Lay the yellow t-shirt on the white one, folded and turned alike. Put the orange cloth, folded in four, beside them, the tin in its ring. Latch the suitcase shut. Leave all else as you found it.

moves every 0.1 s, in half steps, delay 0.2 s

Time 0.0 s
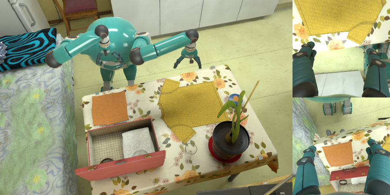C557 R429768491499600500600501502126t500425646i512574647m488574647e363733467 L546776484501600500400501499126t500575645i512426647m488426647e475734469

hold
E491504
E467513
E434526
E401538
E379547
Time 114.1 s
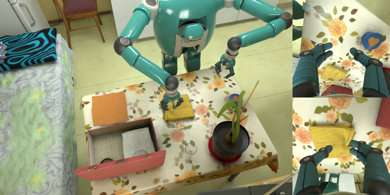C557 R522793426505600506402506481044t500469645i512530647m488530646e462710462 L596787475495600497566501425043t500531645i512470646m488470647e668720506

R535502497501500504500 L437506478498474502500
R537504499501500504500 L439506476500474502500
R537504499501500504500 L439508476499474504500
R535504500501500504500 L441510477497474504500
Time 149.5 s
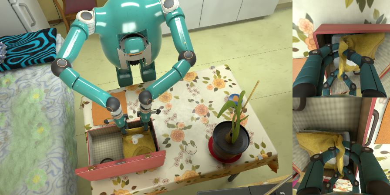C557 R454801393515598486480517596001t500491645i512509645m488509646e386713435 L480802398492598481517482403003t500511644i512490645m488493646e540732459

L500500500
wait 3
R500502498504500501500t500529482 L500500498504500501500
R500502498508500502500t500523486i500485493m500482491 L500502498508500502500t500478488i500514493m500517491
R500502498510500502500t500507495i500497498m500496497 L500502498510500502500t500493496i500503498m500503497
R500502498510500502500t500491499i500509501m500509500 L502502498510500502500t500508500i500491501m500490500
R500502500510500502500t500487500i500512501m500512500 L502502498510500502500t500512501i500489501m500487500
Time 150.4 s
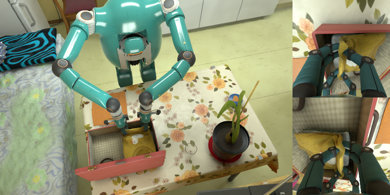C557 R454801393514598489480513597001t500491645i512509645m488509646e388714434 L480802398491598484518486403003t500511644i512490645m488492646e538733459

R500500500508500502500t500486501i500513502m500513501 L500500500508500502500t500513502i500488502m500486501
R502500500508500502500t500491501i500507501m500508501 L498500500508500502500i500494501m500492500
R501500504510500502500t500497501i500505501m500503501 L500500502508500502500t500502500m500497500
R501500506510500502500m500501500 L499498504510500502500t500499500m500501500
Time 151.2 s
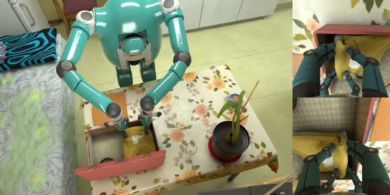C557 R454801393512599502480500598027t500477646i512520646m488521646e391716434 L480802398488599497518499402027t500523645i512478647m488478647e533733458

R498480512 L500480510i500502500
R497470514 L498470512i500501500
R500460512i500501500 L497462514t500501500
R497450514i500498499 L495452515t500505501i500496501m500497501
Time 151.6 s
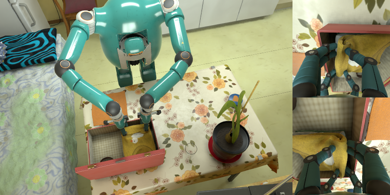C557 R453798396512599503480499598029t500477645i512524647m488522646e389713434 L480798401489599497518499402018t500517644i512483646m488482646e536731458

R497444518 L497444518
R497436518i500498500e482456507 L496436520t500504501e517462497
R496438520e484456509 L496440520
R497462514i500499500 L497462514
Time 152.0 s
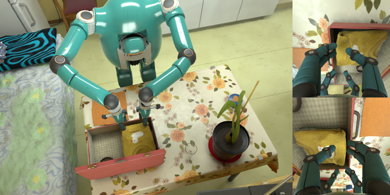C557 R453786399512599503480500598028t500477645i512523646m488522646e385704435 L479787404489599497518499402024t500521645i512480647m488480647e540724458

hold
L500500500502500500500
hold
hold
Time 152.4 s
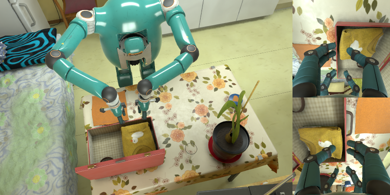C557 R452780402512599503480500598028t500477645i512522647m488522646e384701436 L479780407489599498518500402026t500522645i512479647m488479647e542722458

L498500500
B497498500
B488492499
B476483499
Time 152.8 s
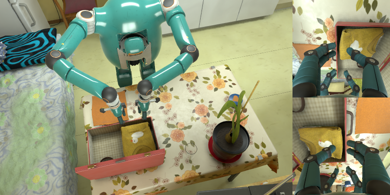C557 R452779402512599503480500598028t500477645i512522646m488522646e383701437 L479780407488599498518500402026t500522645i512479647m488479647e541722458

B468476499
B465475499
B469478499
B480485499
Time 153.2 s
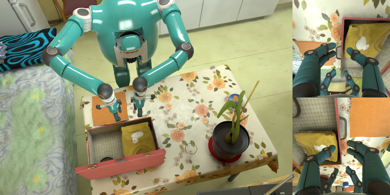C557 R442779411512599503480500598028t500477645i512522646m488522646e372701447 L468780416488599498517500402026t500522645i512479647m488479647e529722469

hold
B500497500
B502492500
B501485500
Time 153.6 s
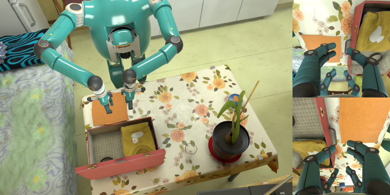C557 R435779418512599503480500598028t500477645i512522646m488522646e366701452 L461780422489599498517500401026t500522645i512479647m488479647e524722473

B500479499
B499474499
B499470500
B500468500
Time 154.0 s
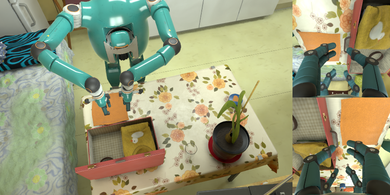C557 R428779416512599503481500598028t500477645i512522646m488522646e358701450 L454780420488599498517500401026t500522645i512479647m488479647e515722471

B500466500
B500466500
L500500500 B500466500
B500468499
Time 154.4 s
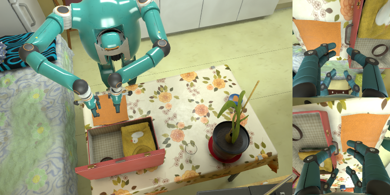C557 R413779413512599503481500598028t500477645i512522646m488522646e343701448 L440780418489599498517500401026t500522645i512479647m488479647e501722468

B500471499
B500474500
B500479500
B500484500
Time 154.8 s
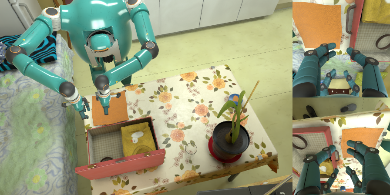C557 R399779410512599503481500598028t500477645i512522646m488522646e330701445 L426780415489599498517500401026t500522645i512479647m488479647e488722466

B500490500
hold
hold
hold
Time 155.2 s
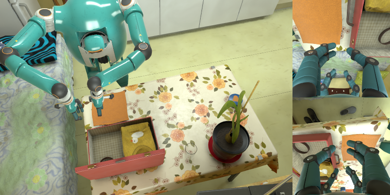C557 R393779409512599503481500598028t500477645i512522646m488522646e325701444 L420780414489599498517500401026t500522645i512479647m488479647e483722465

hold
hold
E500501
E500511
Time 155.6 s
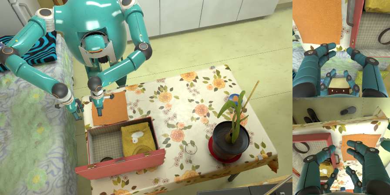C557 R394779409512599503481500598028t500477645i512522646m488522646e326701444 L420780414489599498517500401026t500522645i512479647m488479647e483722465

E500525
E500533
E500526
hold
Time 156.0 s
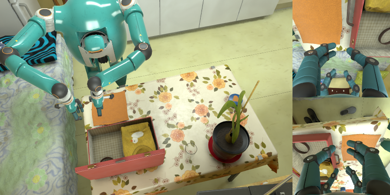C557 R394779409512599503481500598028t500477645i512522646m488522646e325701444 L420780414489599498517500401026t500522645i512479647m488479647e483722465

hold
hold
hold
hold
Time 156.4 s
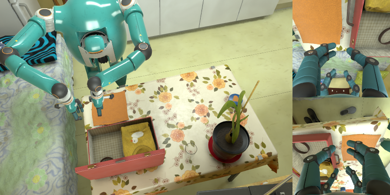C557 R394779409512599503481500598028t500477645i512522646m488522646e325701444 L420780414489599498517500401026t500522645i512479647m488479647e483722465

hold
R503504519 L514502523
R505506540500500502500 L528506544500500498500
R507508548 L535508553
R507508548500500502500 L532510555501500496500
R505512548499500504500 L528512554
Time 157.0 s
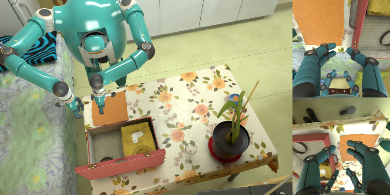C557 R394780415511599503481500598028t500477645i512522646m488522646e324700445 L424781420489599498517500401026t500522645i512479647m488479647e492723468

R505512550 L526512554502498498500
R504514552500500502500 L526514554502498498500
R505516550500500502500 L525514553503500496500
R505516550500500502500 L520516555
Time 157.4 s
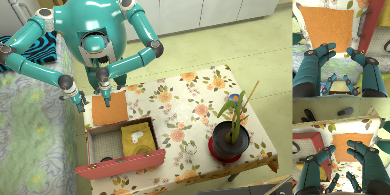C557 R395783426509600502481500598028t500477645i512522646m488522646e323700445 L431783432491600498518500402026t500522645i512479647m488479647e502725472

R505518550500500502500 L521518553500500498500
R505520548500500502500 L519520550500500498500
R505522548501500504500e513500496 L517520550503500496500
R504522545e515502495 L515522548
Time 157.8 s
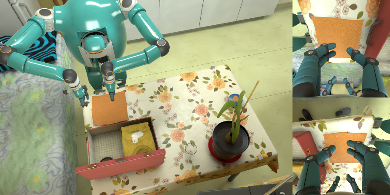C557 R396787437507600501481500598028t500477645i512522646m488522646e324701445 L436787444493600498518499402026t500522645i512479647m488479647e509727477

R504522543500500502500e513508494 L514524545500500498500
R502528543500500502500e513514494 L514528543501498496500
R503526539500500502500 L513526541
R501528537500500502500 L511530537500500498500
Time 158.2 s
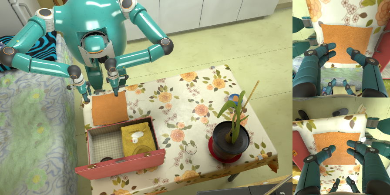C557 R397792447505600501481500598028t500477645i512522646m488522646e327702444 L439792455495600499518500402026t500522645i512479647m488479647e513730481

R502532533500500502500 L510534534502500498500
R503532529500500502500 L507534530502500498500
R503534527499500504500 L505534525501500496500
R502536523 L504536523
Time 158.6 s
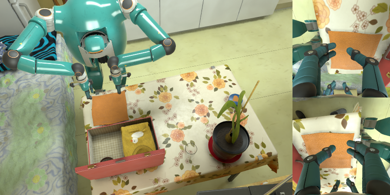C557 R398798455503600501481500598028t500477645i512522646m488522646e331707443 L442799463497600500519500402026t500522645i512479647m488479647e515734484

R501538518500500502500 L503540519500500498500
R502540513500500502500 L504542513500500498500
R500540508 L503540507500500498500
R499524504500500502500e513512498 L502524502
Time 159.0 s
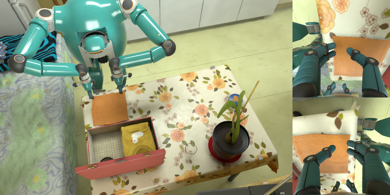C557 R398806460501600500481500598028t500477645i512522646m488522646e335713442 L442807468499600500518500402026t500522645i512479647m488479647e515739486

hold
R500500500 L500500500
hold
R500502500 L500502500
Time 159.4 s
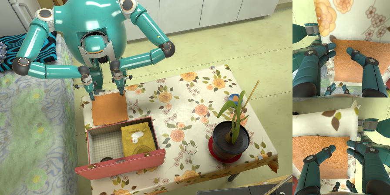C557 R398811460500600500481500598028t500477645i512522646m488522646e336715441 L443811468500600500518500402026t500522645i512479647m488479647e515740486

R500508500 L498508500
R500516500 L498518500
R500520500 L498522500
R500520500 L498520500
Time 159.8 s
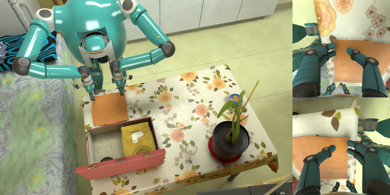C557 R398812461500600500481500598028t500477645i512522646m488522646e336716441 L442813468500600500518500402026t500522645i512479647m488479647e515742486

R500514498 L498514500
R500508498 L500508500
R500506500 L500506500
R500506502 L500506500
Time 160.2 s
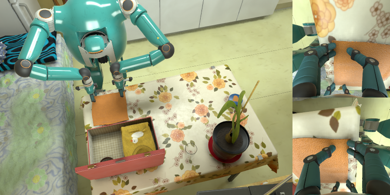C557 R398816460500600500481500598028t500477645i512522646m488522646e337719442 L442817468500600500518500402026t500522645i512479647m488479647e514743487

R500506500 L500506500
R500506500 L500506500i500499500
R500504500 Lm500499500
hold
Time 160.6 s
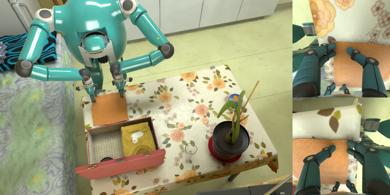C557 R398817461500600500481500598027t500477645i512521646m488522646e337720442 L442818468500600500518500402026t500522645i512479646m488479647e514744487

hold
R500504498m500500501
Rt500501500i500500501
R500504500 Lm500498500
Li500498501
Ri500501501 Lm500498501
hold
R500506498t500504500i500496500m500496500 Lt500496500i500503501m500502501
R501506496t500505500i500495500m500495500 L500504498i500504500m500504500
R501506494i500495500 L501504494t500495500i500505500m500504500
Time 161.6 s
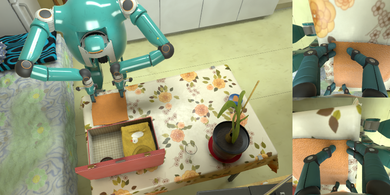C557 R398817461500600500481500598025t500478645i512520647m488520646e337720442 L442818468500600500519500402025t500522645i512479646m488479646e514744487

R501504492t500505500i500495500m500496500 L503504493t500495500i500505500m500505500
Rt500504500i500496500m500496500 L503504494t500495500i500505500
R499504494t500504500i500496500m500496500 L501504494t500496500i500504500m500504500
R499504494t500504500i500496500m500496500 L501504494t500495500i500504500m500504500
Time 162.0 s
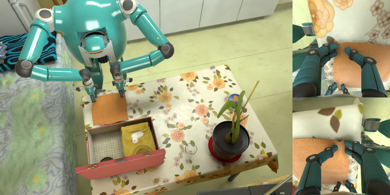C557 R398817460500600500481500598013t500484645i512514646m488515646e337720442 L442818467500600500518500402014t500516645i512485646m488484646e514744487

R499504494t500504500i500496500m500496500 L501504494t500496500i500504500m500504500
R501504492t500504500i500496500 L503504494t500496500m500504500
Rt500505500i500495500m500497501 L503504494t500496500i500504500m500504500
R499506494t500505500i500499500m500496501 L501504494t500496500
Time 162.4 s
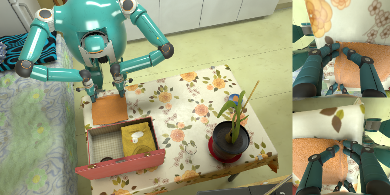C557 R398817459500600500481500598007t500488645i512512647m488511646e337720442 L442818466500600500518500402005t500511645i512489646m488489646e514743486

R499506494t500501500 Lt500496500i500504500m500504500
Ri500499499m500494499 Lt500495500i500504500
Rm500494499 L502504498t500495500i500505500m500504500
Rm500494499 Lt500500499i500501500m500505500
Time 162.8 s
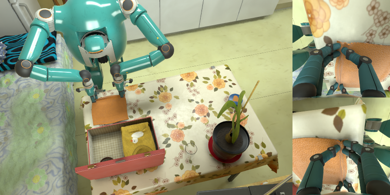C557 R399817458500600500481500598005t500488646i512513647m488508647e337720442 L442818466500600500518500402001t500509646i512491647m488491647e513743486

Ri500499500m500494500 Lt500500499m500506500
Rt500507497i500495498m500495498 Lm500507499
Rt500519491i500486495m500487493 Lm500507499
R498504498t500529483i500479490m500480488 L502504498t500492497i500506498m500506497
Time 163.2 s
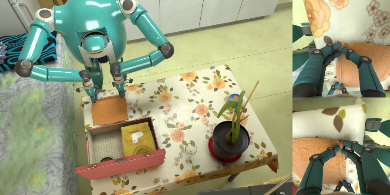C557 R399817458500600500481500598004t500488646i512512646m488505647e337720442 L442817466499600500518500402001t500510646i512491647m488493647e514743486

R498496500t500529482i500480490m500478487 L502498498t500481491i500514494m500514493
R498490500 L502492498t500471482i500522488m500522487
R500484500502500500500 L502484500502498498500t500469480i500523487m500524486
R500478500504500501500 L500478500504498499500
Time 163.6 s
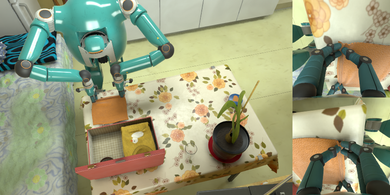C557 R398816458500600500481500598000t500491645i512506644m488505646e337719441 L443817465499600500518500402000t500509646i512493646m488494647e514743486

R498476500506500501500e500476500 L500476500506500501500
R500474500506500501500 L500474500506500501500i500522488
R500472498507500503500 L500472500508500501500
R498472498509500504500 L500472500510500502500
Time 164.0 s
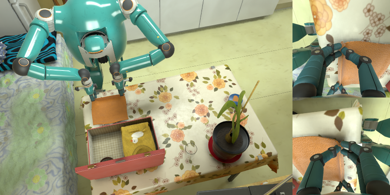C557 R399810458500600504481496598000t500491645i512506644m488505646e336714441 L443810466499600504519504402000t500508646i512493646m488495647e514740485

R500472498510500502500 L502472498510500502500
R500474498510500502500 L503474496510500502500
R501474494512500502500 L501474494512500502500t500471481
R500474492514500503500 L501476492514500503500
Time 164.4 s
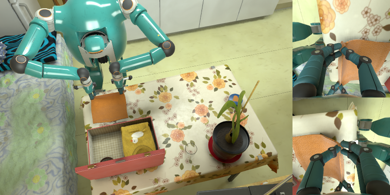C557 R399804458498599510481489598000t500491645i512506644m488505646e335711442 L443805465498599511519511402000t500508645i512493646m488495647e514736484

R500478492514500503500 L501478492514500503500
R502482488514500503500 L504484491514500501500
R501488484517500505500 L505488485516500503500
R503492486514500503500 L503492484514500503500e492490490
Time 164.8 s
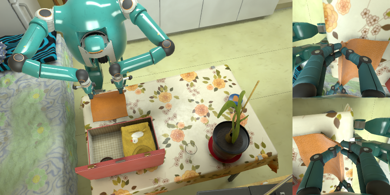C557 R399799456496598521481479596000t500491645i512507644m488505646e334709442 L443800464496598521519521404000t500508645i512493646m488495647e513734482

hold
R498500498502500500500
hold
hold
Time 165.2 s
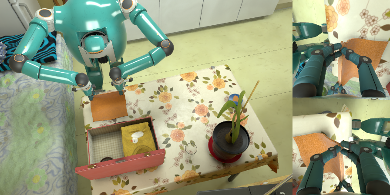C557 R399798454495596527482473594000t500491645i512507644m488505646e335710442 L443799462495596527518527406000t500508645i512493646m488495647e512732481

R499492506502500500500 L501492506502500500500
R498484512504500501500 L500482512504500501500
R497480514504500501500 L497480514504500501500
R496482511504500501500 L498484512506500501500
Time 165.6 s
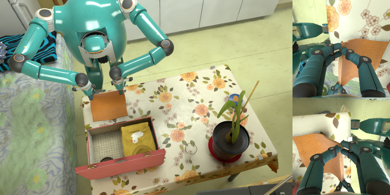C557 R399796455495596529482471594000t500491645i512507644m488505646e334709442 L443797463495596528518529406000t500508645i512493646m488495647e513732481

R497488504504500501500 L499488504506500501500
R501496496506500503500 L501494496506500501500
R502504488507500503500 L502504488506500501500
R504512480508500501500 L506512481508500501500
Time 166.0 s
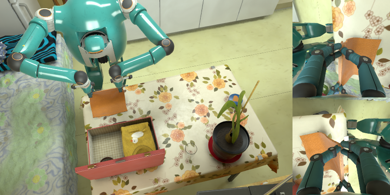C557 R399793456494595531482468593000t500492644i512507644m488505646e334708442 L443794464494595532518532407000t500508645i512493646m488495647e512731481

R503518474510500502500 L507518473510500502500
R504520470510500502500 L506520469508500501500
R506522467508500501500 L508522467508500501500
R507522465508500501500 L509524465508500501500
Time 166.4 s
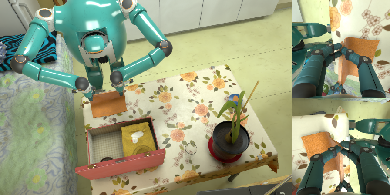C557 R400797451493592538482461590000t500492644i512507644m488505646e337713441 L444797459492592538518539409000t500508645i512493646m488495647e509733479

R507524465510500502500 L509524465508500501500
R504526466508500501500 L508524467508500500500
R504526468508500501500 L508526469508500500500
R504528470507500503500 L506528471508500501500
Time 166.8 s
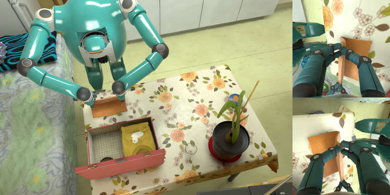C557 R401802443492589544483455588000t500492644i512507645m488505646e342719441 L445802451491589544517545412000t500508645i512493646m488495647e504736476

R505528474507500503500 L507528473508500501500
R504528476508500501500 L506528477508500501500
R502526480506500501500 L506526481506500501500
R501524484504500501500 L505526485504502501500
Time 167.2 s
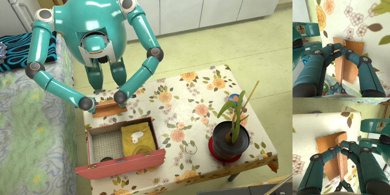C557 R403808438491586550483449584000t500492644i512507645m488505646e350726442 L446808445490586550516551416000t500508645i512493646m488495647e497739474

R500522488 L505522487
R500518492 L503518493500500498500
R499510496500500502500 L503510496
hold
